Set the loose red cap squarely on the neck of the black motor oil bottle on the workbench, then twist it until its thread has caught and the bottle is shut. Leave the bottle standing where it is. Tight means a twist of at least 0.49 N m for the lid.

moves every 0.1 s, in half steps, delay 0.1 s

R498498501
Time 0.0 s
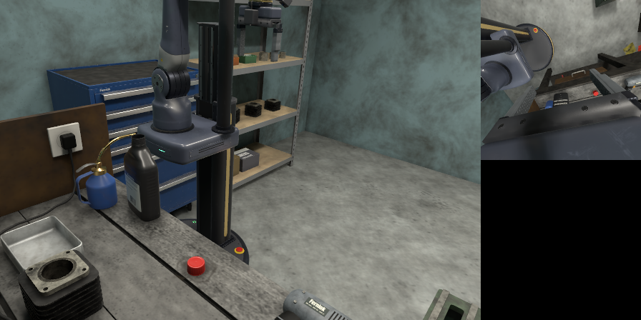C524 R512535500500600500573500432110e451479557

R495506495500496500500
R490516481500488500495
R485530461500474500500
R478548441500460500495
R473562421500450500500
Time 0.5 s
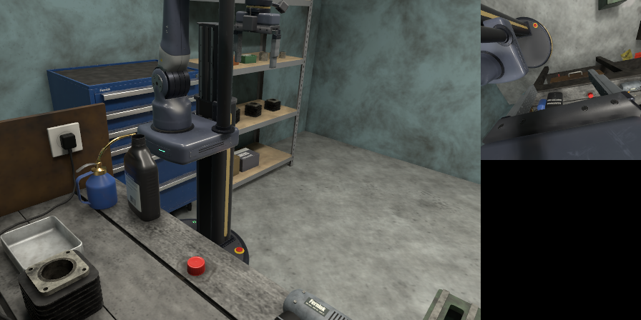C524 R510540494500600500582500443101e452479555

R467572409500442500494
R467578403500438500500
R465578400500436500495
R467576403498436500500
R467578401498436500495
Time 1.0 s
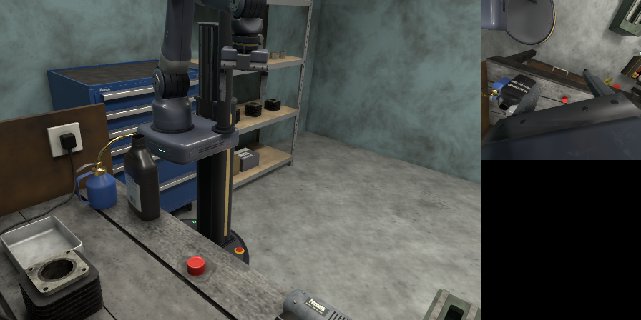C524 R502561468500600501600500496089e458484540

R467578403500438500500
R465580400500436500495
R467580401498434500500
R469578401498436500495
R469576401498438500500
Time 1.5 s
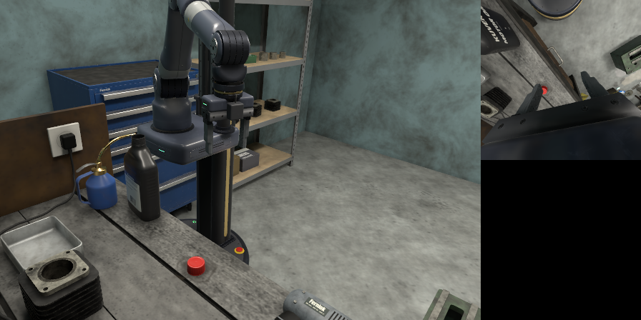C524 R493582440500600501584500554075e462496516

R467578401498436500495
R469578403498436500500
R469578401500436500496
R470574406500440500500
R473564419499446498500
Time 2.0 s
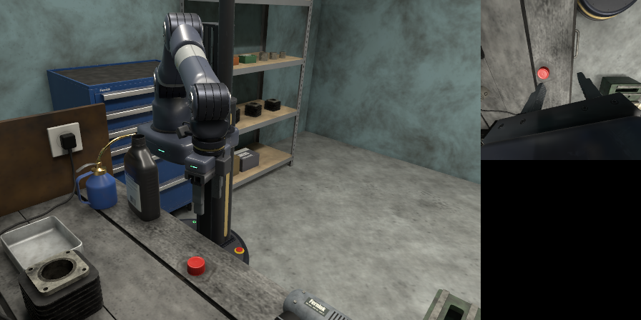C524 R485604413500600501540499592065e463520493

R481550437498458500500
R488534458498472500500
R493516478498484500500
R496504493
hold
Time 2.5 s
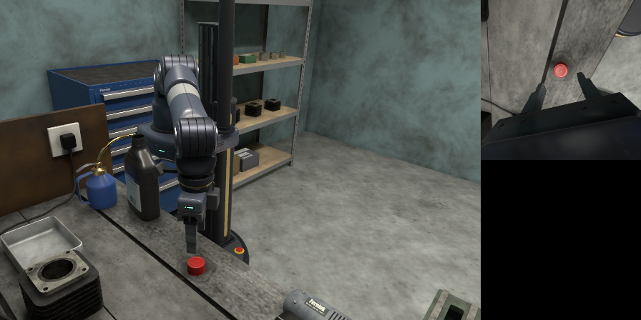C524 R480615400500600501511499599065e461545481

hold
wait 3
R499496504
hold
hold
hold
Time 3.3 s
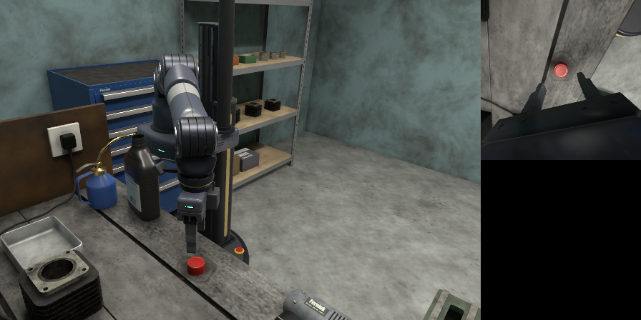C524 R480614400500600500512500599065e461544481

R501508502500500500497
R501522504500500500494
R499542504
R497556503500500500495
R497560503
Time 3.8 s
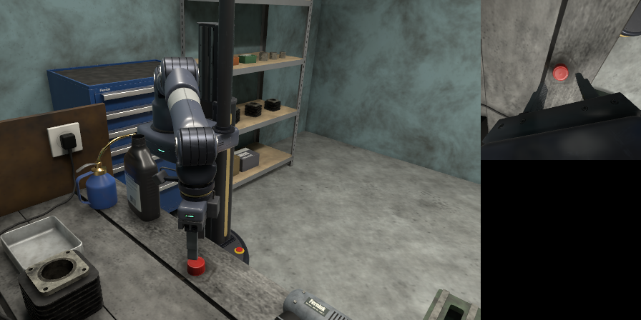C524 R481621400500600500512500599055e461546481

R499554504498500500497
R499542504
R500526502
R500512502
hold
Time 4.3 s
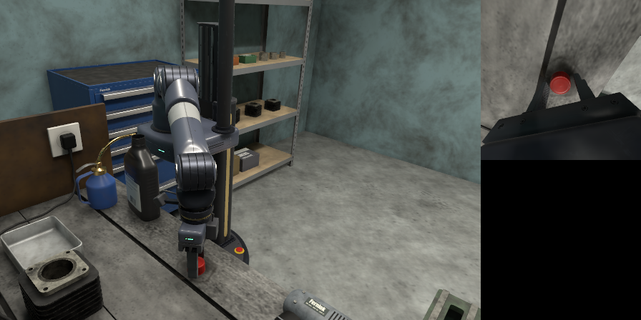C524 R480633400500600500512500599051e462552480

hold
R500498502500500500460
R500498502500500500460
R500498502500500500460
R500498502500500500460
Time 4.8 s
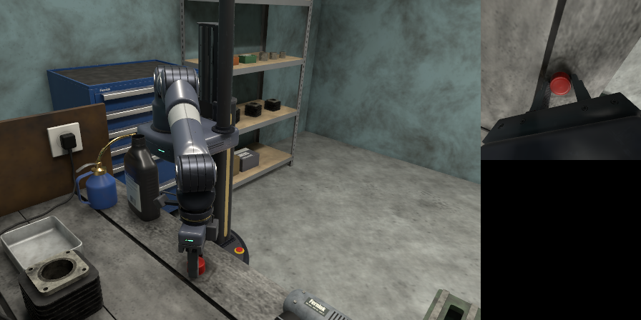C524 R480633400500600500512500599039e462552480

R500498502500500500490
R500498502500500500490
R499498504500500500490
hold
R500498502
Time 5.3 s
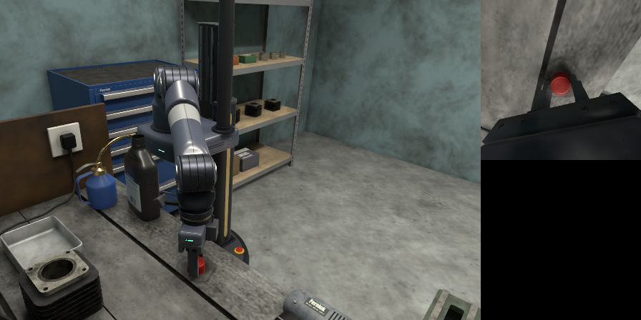C524 R480633400500600500512500599038e462553480

hold
hold
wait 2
R499482504500498500500
R496464507500496500500
R488440522500488502500
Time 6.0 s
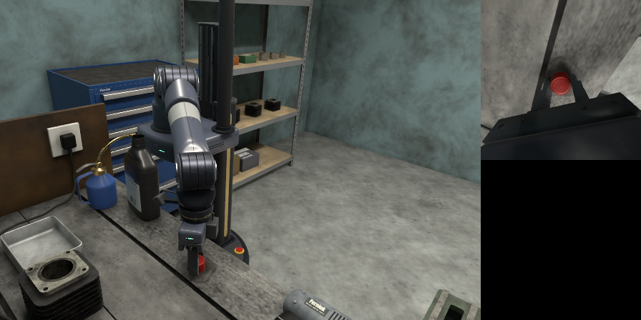C524 R480631400500600500510500599038e462552480

R478424538500476502500
R465414555500464502500
R458414568501456504500
R457414574501452504500
R457416574501452504500
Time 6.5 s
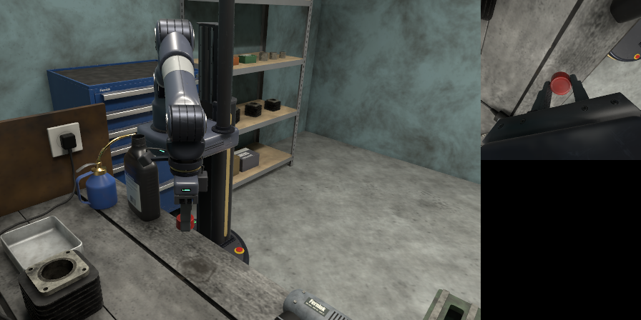C524 R472610413497600499481500598038e458524489

R455414573499452504500
R457416572499452504500
R457414574499452504500
R457416574499452504500
R455416571499452504500
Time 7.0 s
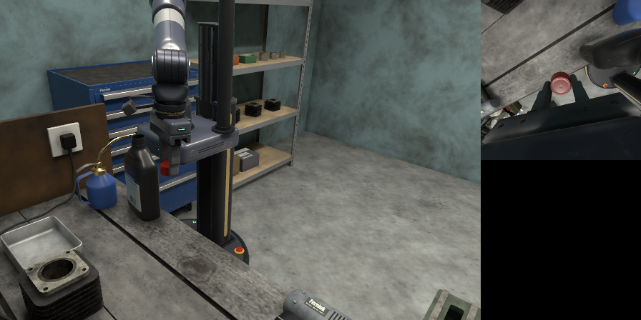C524 R460588433495600495439501579038e451498510

R455420573497452503500
R451434580495450505500
R445450585492448506500
R448474584490452506500
R451494578490458506500
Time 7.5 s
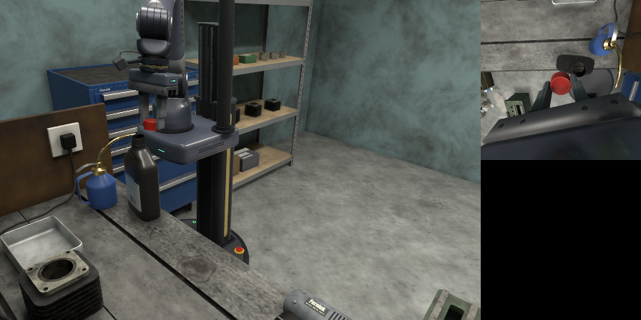C524 R447571454494599487409501542038e444483537

R465504557491470504500
R476506537493480502500
R487504519
hold
hold
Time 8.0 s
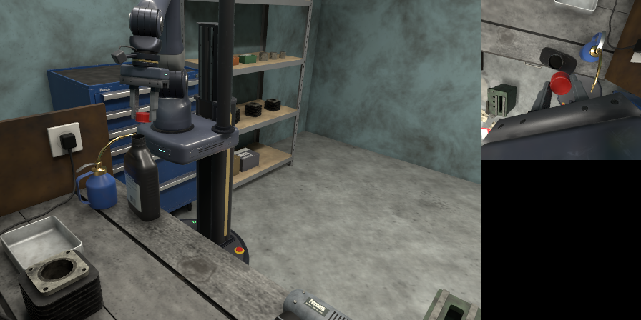C524 R440571466495598480403500523038e441479554

hold
hold
hold
hold
R500498502
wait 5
R498500501
hold
hold
hold
R498510491496500501500
R498518483493500502500
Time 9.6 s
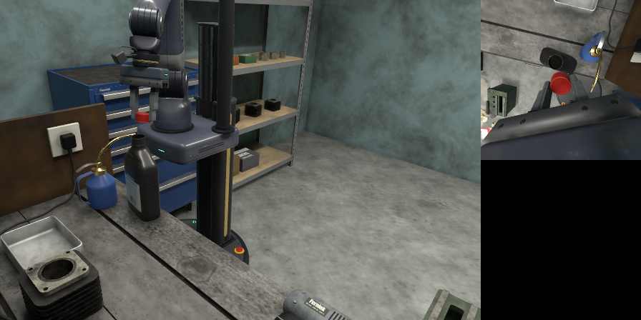C524 R440572465495598479403500523038e441479554

R496522476491500502500
R492520473491500502500
R492518475492500500500
R495514480494500500500
R494508484
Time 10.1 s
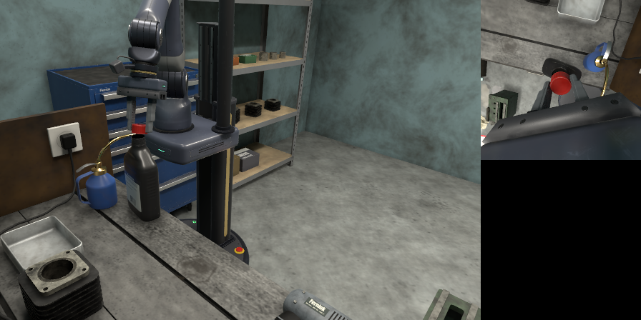C524 R439577458494596472403500523038e441480548

R495504486500500500500
R496504491513500497500
R499504498526500494500
R500510502533500492500
R499510504531500491500
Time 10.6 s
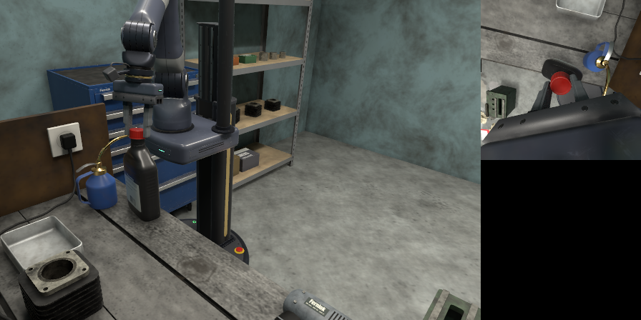C524 R438579456496599485403500523038e441482540

R499506504520500495500
hold
hold
hold
R498506501502500499500
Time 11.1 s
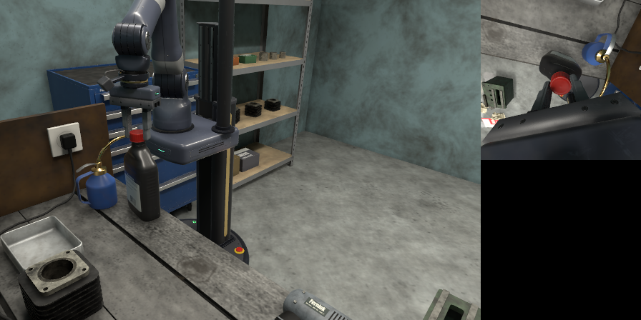C524 R438580456499600497403500523038e440484533

R498512501506500500500
R498514501506500500500
R500512502502506499500
R501514502500542500500
R501516502500582500500
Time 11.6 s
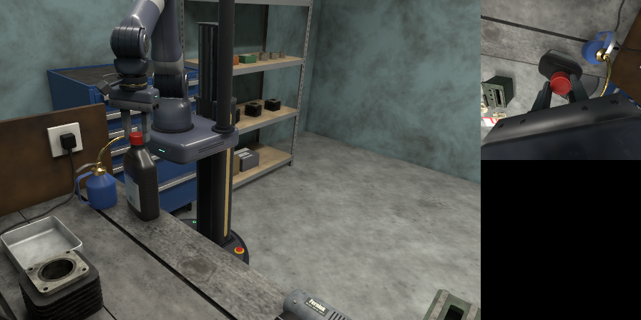C524 R438582456500600500404500529038e440485531

R502518500500602500500
R502518500500606500500
R500520500500604498500
R500522500500604498500
R500522500500606500500
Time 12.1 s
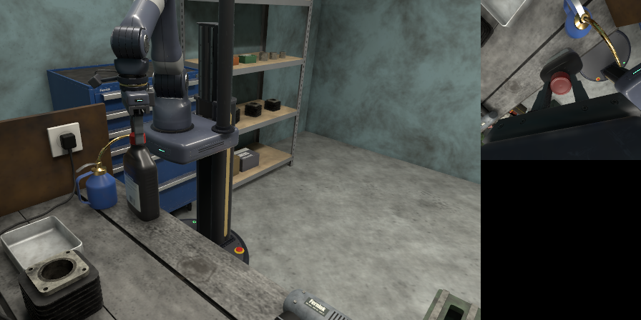C524 R438582456500600500467500594038e440485531

R502524500500606500500
R502524500500604500500
R500526500500606500500
R500528500500604500500
R500528500500604500500
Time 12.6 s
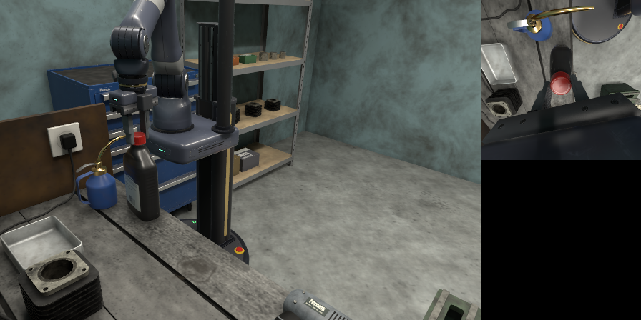C524 R438582456500600500560500580038e440485530

R500530500500606500500
R500532500500606502500
R500532500500606502500
R500534500500604500500
R500534500500606500500
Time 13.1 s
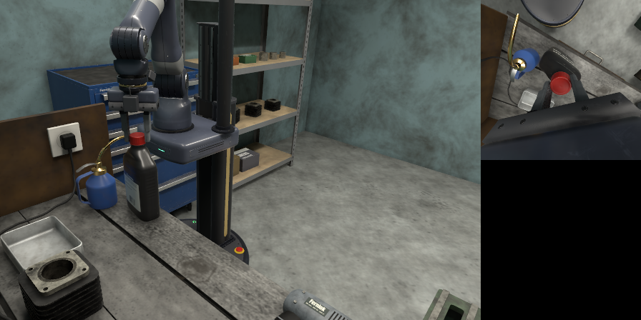C524 R438582456500600500600500495038e440485530

R500536500501606502500
R500536500501606502500
R500538502502604500500
R500538502502604500500
R500538502502606500500
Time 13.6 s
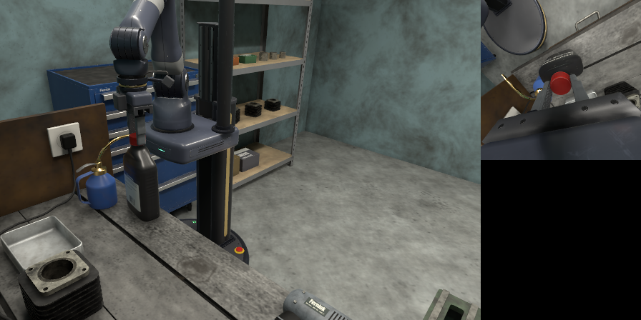C524 R438583456500600499551499414038e440485530

R500538502502604500500
R500538502502600500500
R500538500502564500500
R500536502
R499536504502508500500
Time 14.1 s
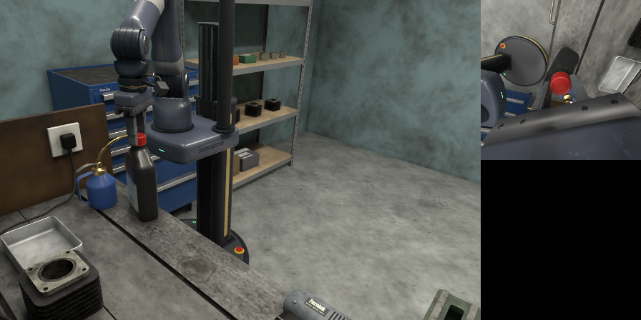C524 R438583456500600499479499402038e440485530

hold
hold
R497516503502502500500
R497500503502502500517
R497498503
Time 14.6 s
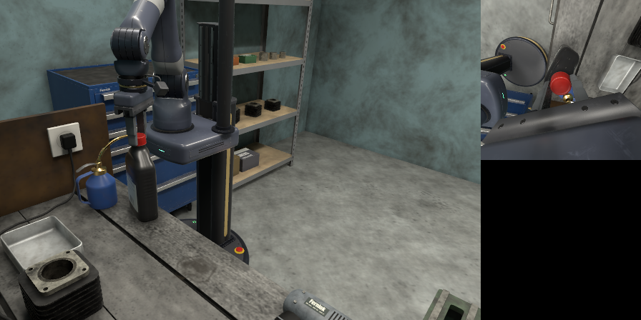C524 R438583456500600499479499402038e440485530

R497496503
hold
R500498502500500500503
R500490502
R500476502500500500510
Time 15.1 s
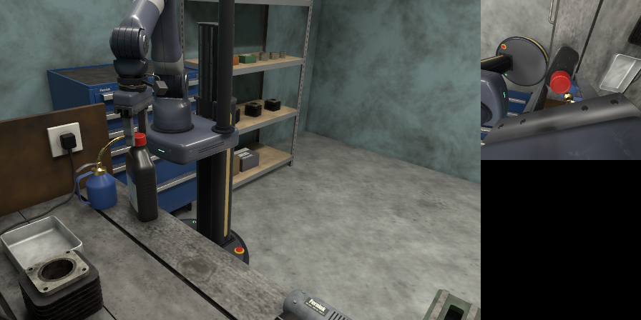C524 R438582456500600500478500402058e440485531

R500456506
R499442512500500500515
R498438522
R499442529500500500511
R499458527
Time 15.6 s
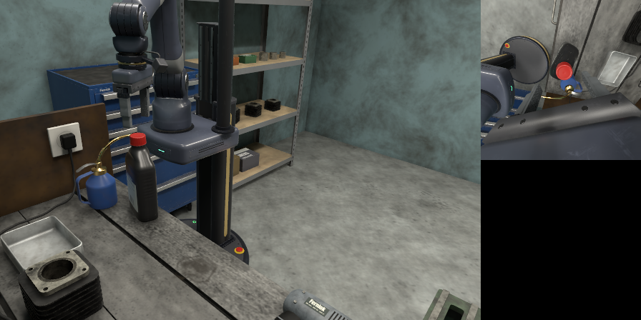C524 R438569459500600500478500402086e440483537

R499474518
R499488510
hold
hold
hold
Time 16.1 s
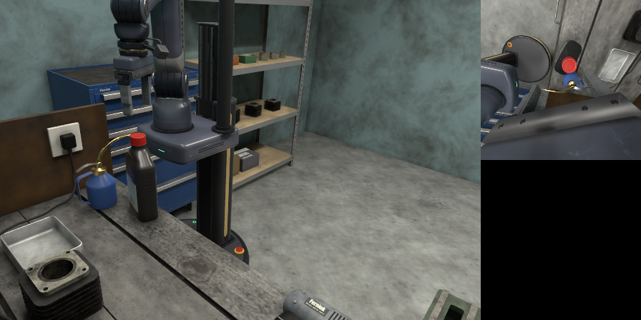C524 R438564462500600500478500402088e440481543

hold
hold
hold
hold
hold
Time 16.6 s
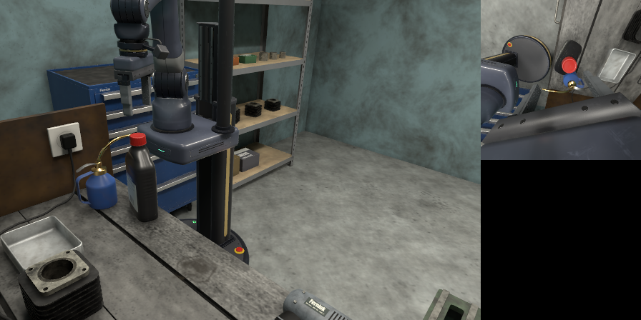C524 R438564462500600500478500402088e440481543

done
